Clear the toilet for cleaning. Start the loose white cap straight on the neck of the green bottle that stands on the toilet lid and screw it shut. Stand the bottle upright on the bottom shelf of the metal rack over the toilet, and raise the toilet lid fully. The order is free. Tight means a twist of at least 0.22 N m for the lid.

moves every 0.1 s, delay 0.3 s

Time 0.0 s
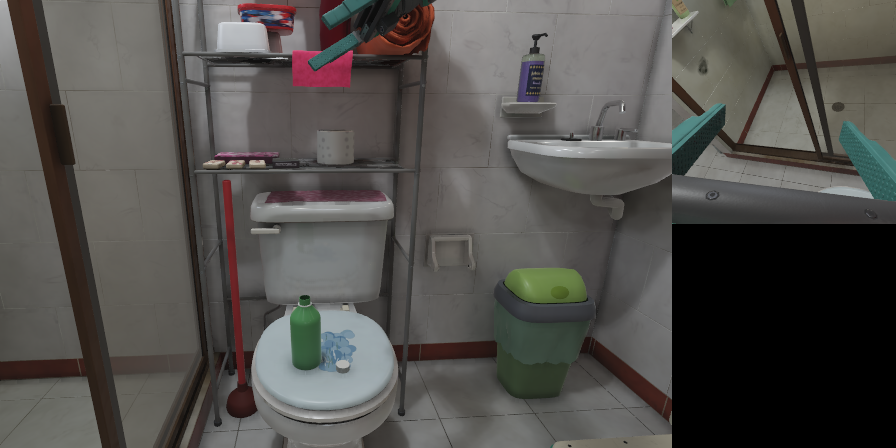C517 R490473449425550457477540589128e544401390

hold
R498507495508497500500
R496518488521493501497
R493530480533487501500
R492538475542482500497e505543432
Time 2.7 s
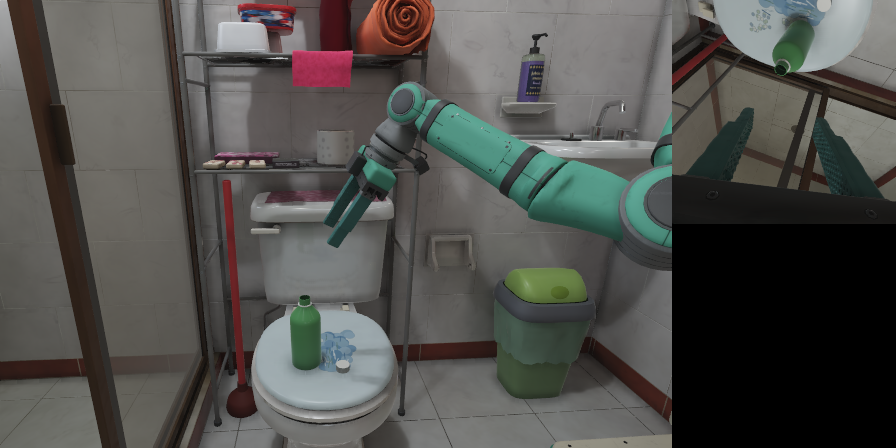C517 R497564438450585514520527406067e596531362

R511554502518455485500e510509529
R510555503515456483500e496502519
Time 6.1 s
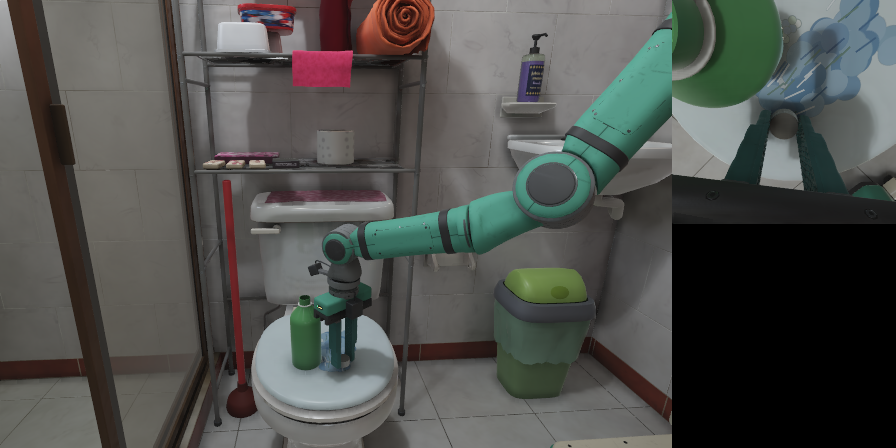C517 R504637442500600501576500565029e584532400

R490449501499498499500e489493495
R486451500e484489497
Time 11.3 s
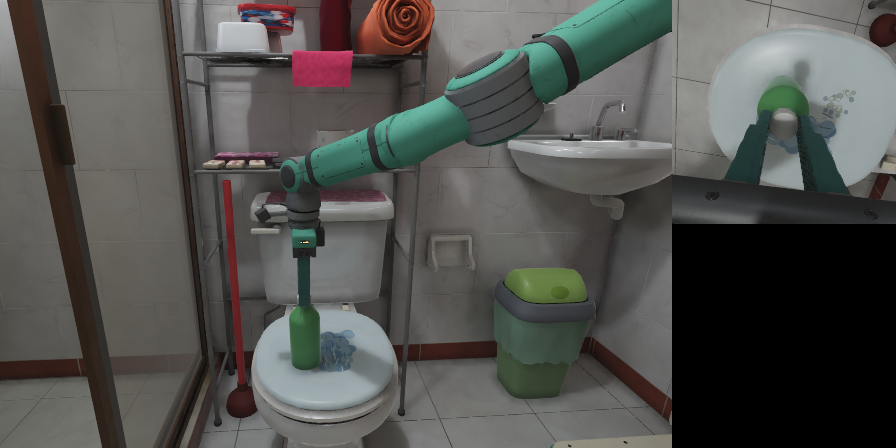C517 R482604449499600500499500600029e552497391

R503509499
R501502500500501499540
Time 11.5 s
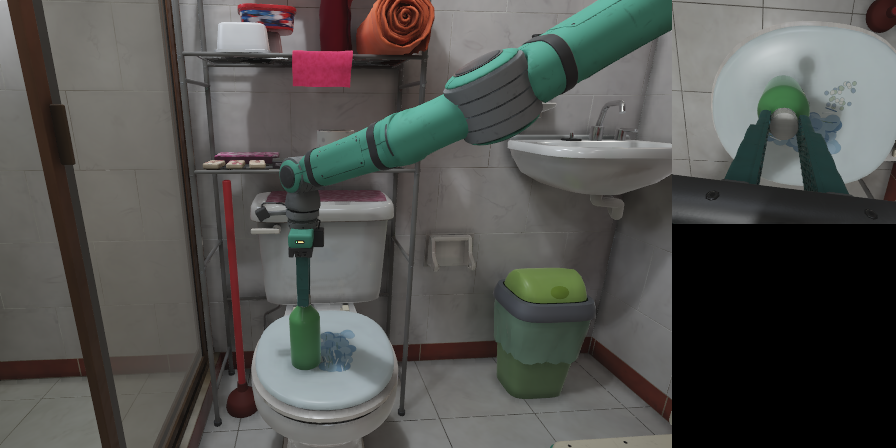C517 R482604449499600500501500600029e552497391

R500500500500501499540
R500500500500501499540
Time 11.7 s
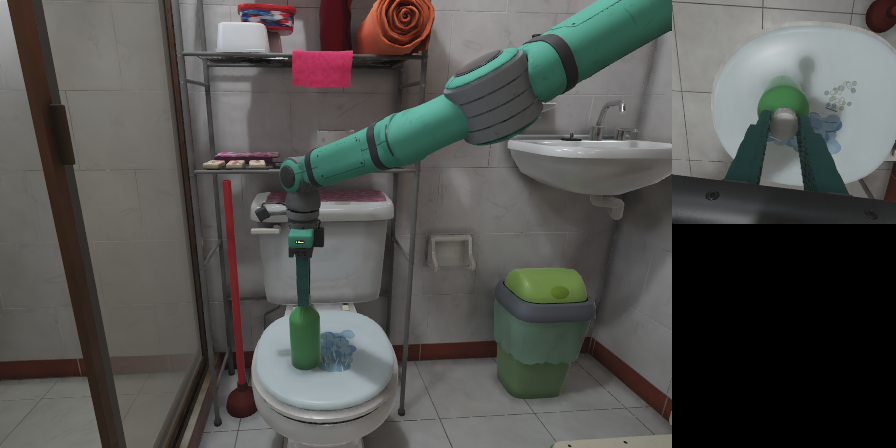C517 R482604449499600500501500600029e552497391

R500500500500501500540
hold
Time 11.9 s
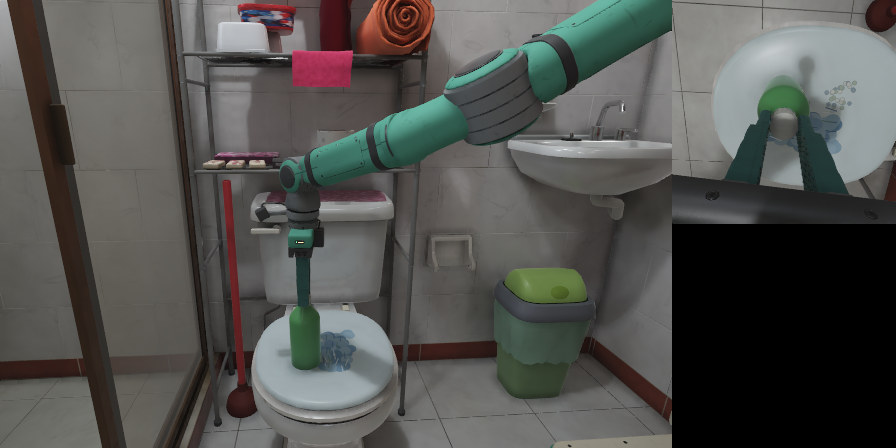C517 R482604449500600501502499600050e552497392

hold
R500500499499499502500
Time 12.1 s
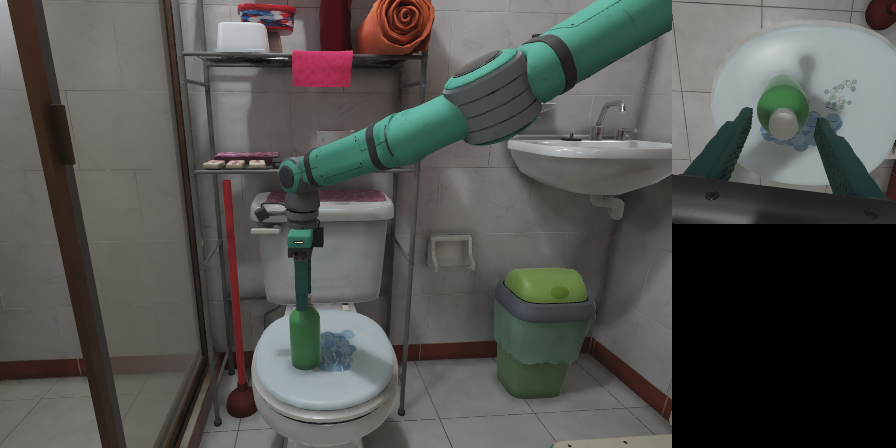C517 R482604449500600501503499600089e551497392

R498505499499499511500
R497510500500500521500
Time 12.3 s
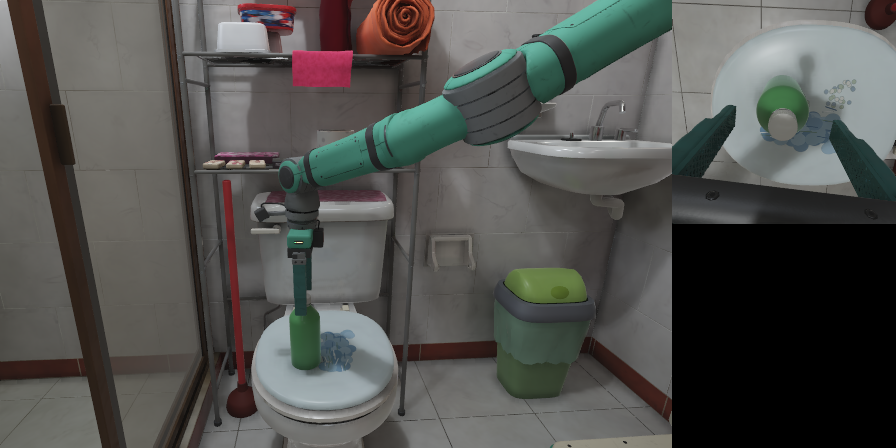C517 R482604449500600501503499600105e552497392

R497513501501501526500
R497515502501501527500
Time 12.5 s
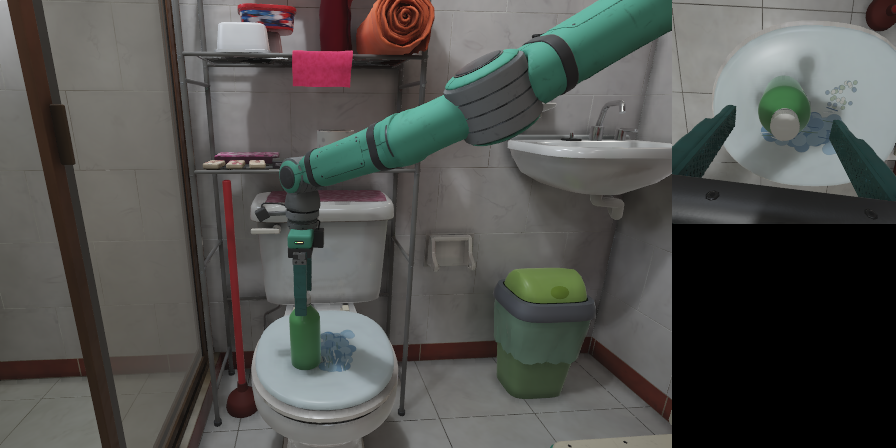C517 R481604448496600499502501600105e553499388

R496516501501500527500
R495516501501500527500
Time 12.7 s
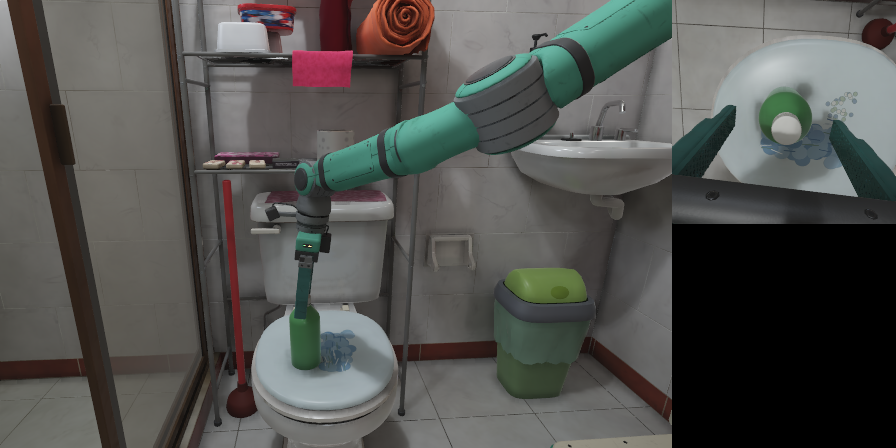C517 R481607448479598500502501600105e557503380

R495516500501500527500
R495517499501500526500
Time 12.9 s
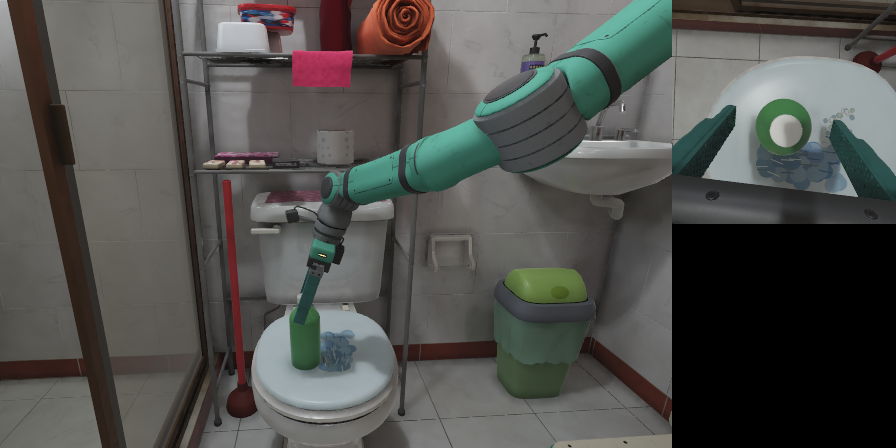C517 R480611448459591501503500600105e563509375

R495517499500500526500
R496516499500500526500e530531521
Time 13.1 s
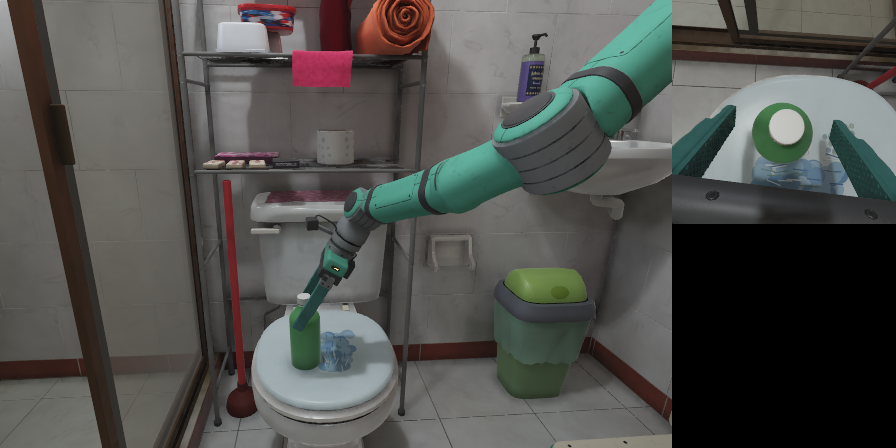C517 R479613449446584501503500600105e566512375

R498515500500500524500
R498513500500500521500
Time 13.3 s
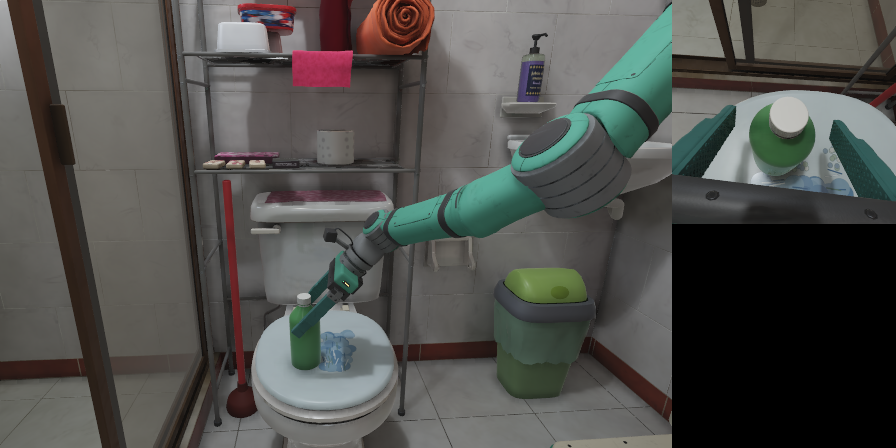C517 R477618448428569502503499600105e577523377

R500508500500500513500
hold
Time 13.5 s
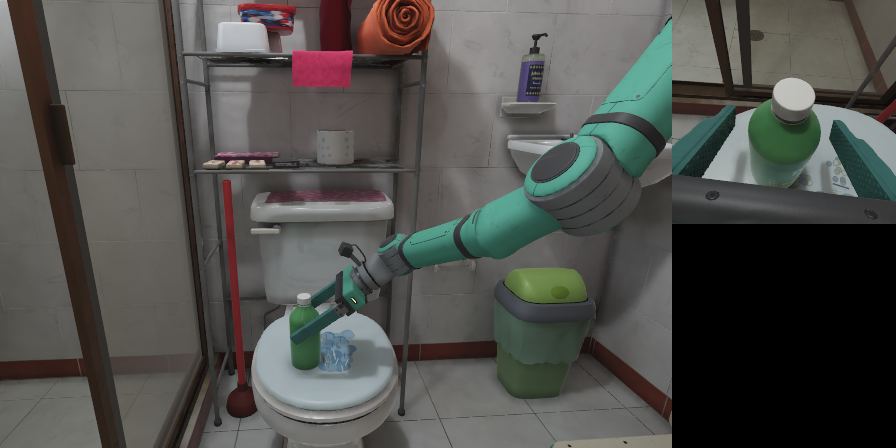C517 R477621449416555503503500600105e582529382

hold
R499500498
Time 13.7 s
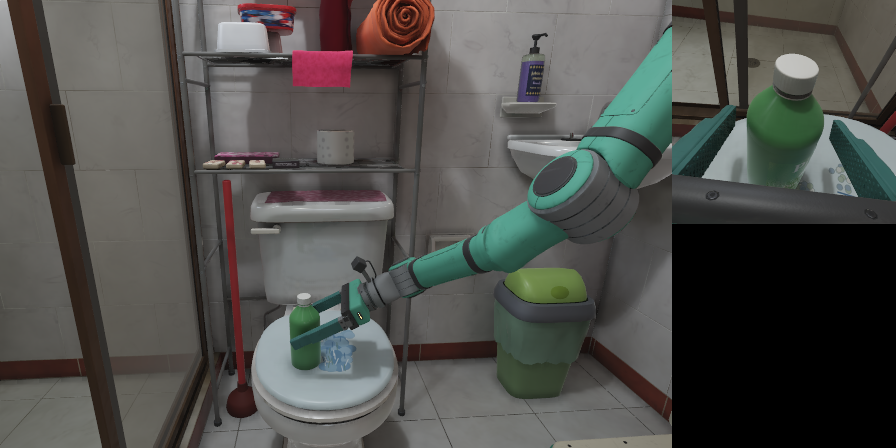C517 R477624449410543503503500600105e585531387

hold
hold
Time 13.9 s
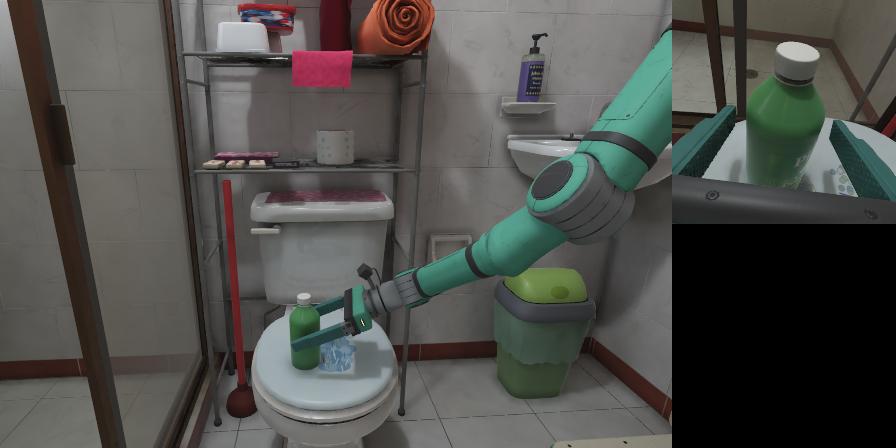C517 R477624449409541503503499600105e585531388

R501500500500500500460
R500500500500500500460
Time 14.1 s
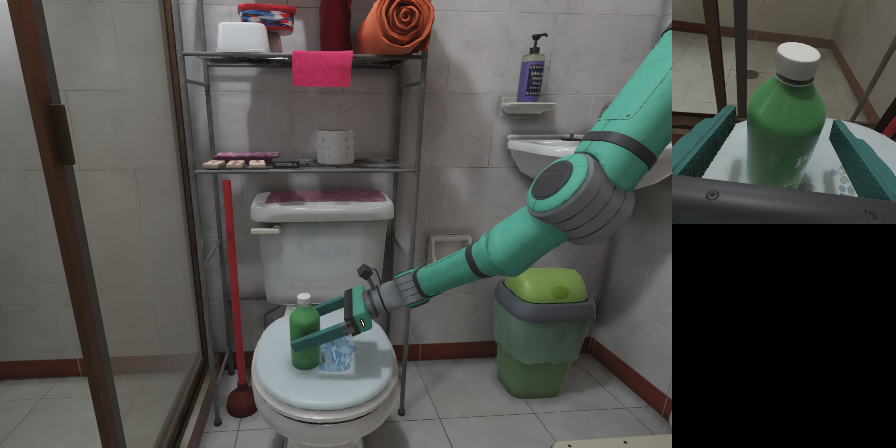C517 R476624449409541503503500600105e585531387

R499500499500500500460
R499500499500500500490
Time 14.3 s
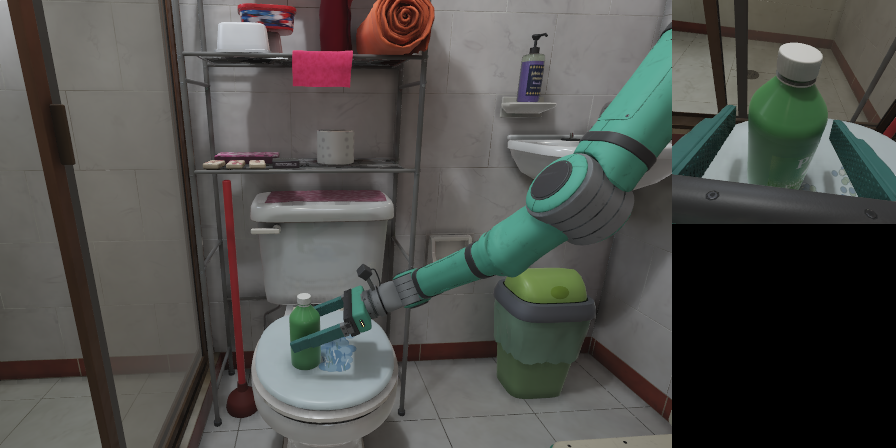C517 R477624449409541503503500600105e585531388

R499500499500500500490
R499500499500500500490
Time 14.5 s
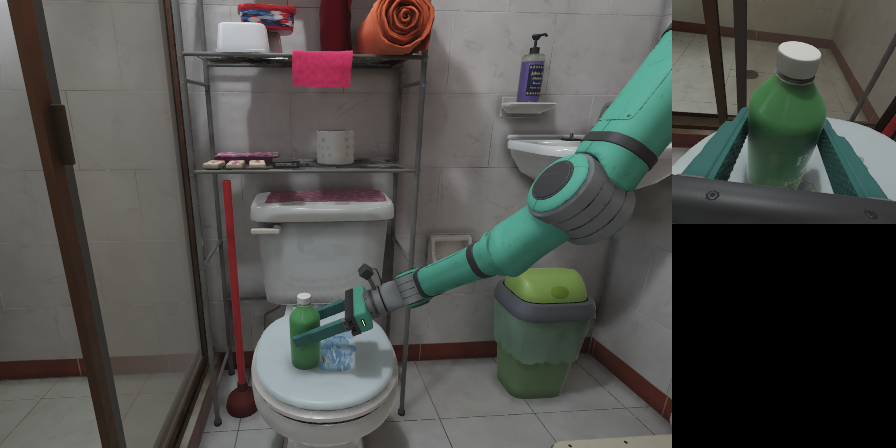C517 R477624449409541503503500600069e585531388

R500493499
R502481498499499501500
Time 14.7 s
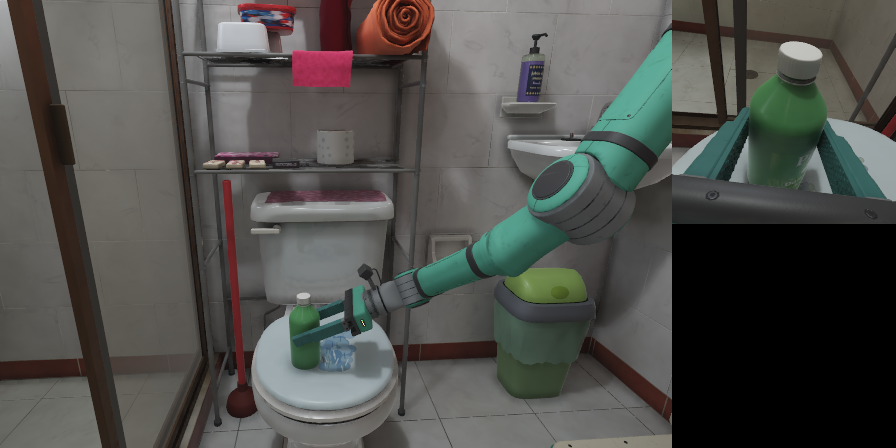C517 R477624449409541503503499600069e585531387

R504467499499500501500
R504456500500501500500
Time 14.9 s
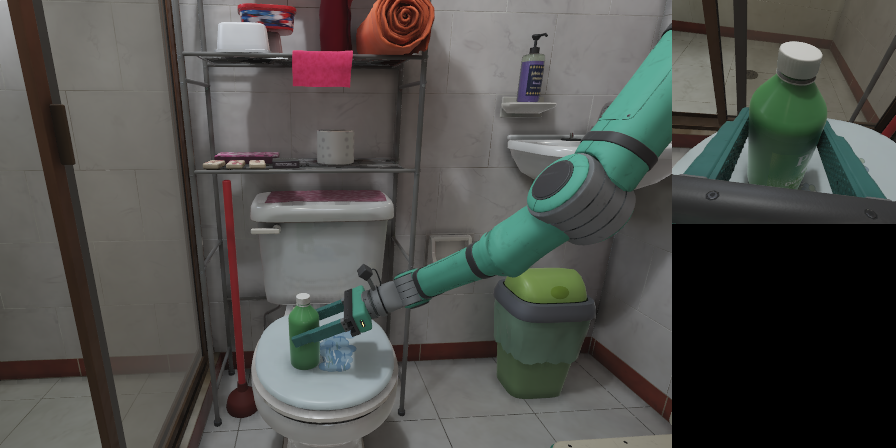C517 R477624449409541503503499600069e585531387

R503449504500503498500
R503447511499507497500e487479465
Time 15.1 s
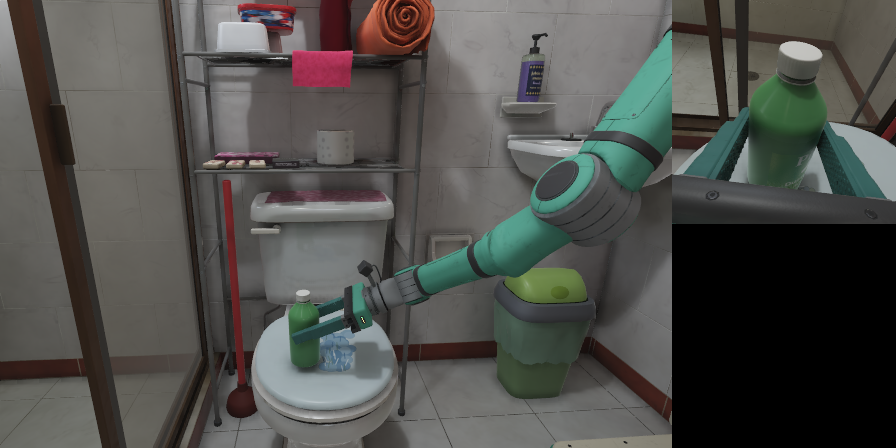C517 R477620448409541502503500600069e585531384

R504449519498512495500
R504450527497517493500
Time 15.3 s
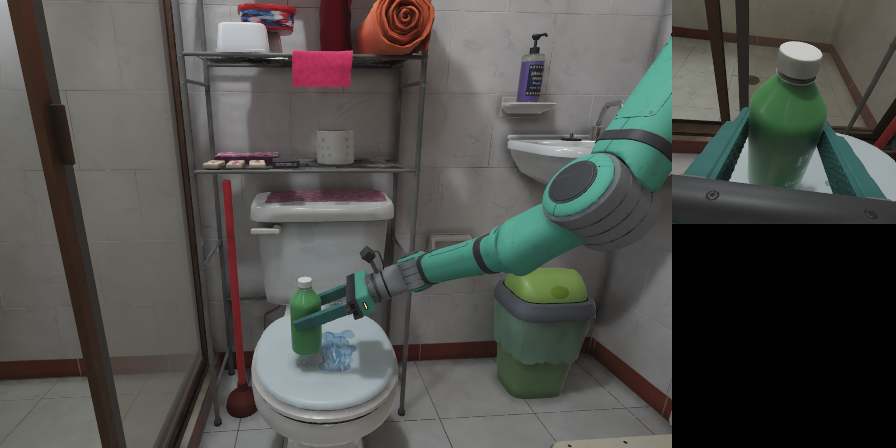C517 R478608448409542503504500600069e585528372

R504450533498520492500
R505451535499522493500
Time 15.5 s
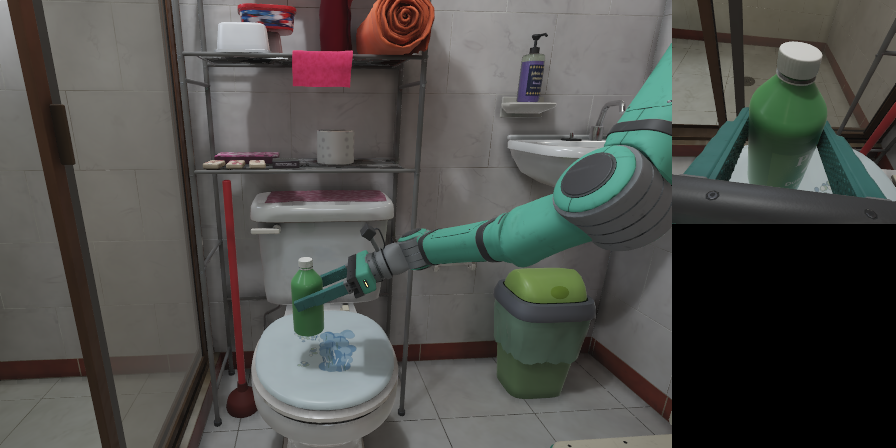C517 R479597451411545509510501599069e580522365

R505450536499523494500
R505449536500524496500
